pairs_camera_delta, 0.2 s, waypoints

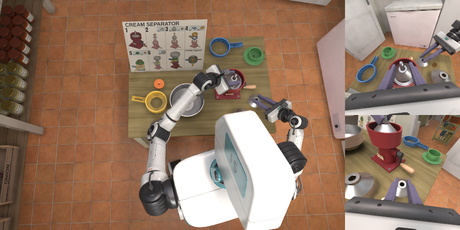R 458 -87 1250, -44 -46 77, 82 -56 13, 28. L 304 -183 1138, 70 -17 69, 42 88 -21, 47. Base. Camera 1979, 0 -23 -97

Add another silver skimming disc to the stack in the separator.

R: position x=+0 y=-6 z=-26 rotation rx=-0.2 ry=+0.0 rz=-0.3 grip=-28 | L: position x=-21 y=+6 z=-19 rotation rx=+0.2 ry=-0.1 rz=-0.7 grip=+9 | base forward=+0 left=+0 turn_left=+0.0
